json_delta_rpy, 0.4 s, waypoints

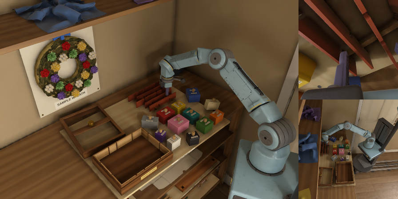R 636 -318 60, 0 0 -100, 59 -80 0, 72. Camera 243 956 1015, 29 -74 -60, -93 -37 0

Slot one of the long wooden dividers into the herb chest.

{"arm": {"position": {"x": 0.5, "y": 0.8, "z": 18.1}, "rotation": {"roll": 0.1, "pitch": 0.1, "yaw": 0.2}}}
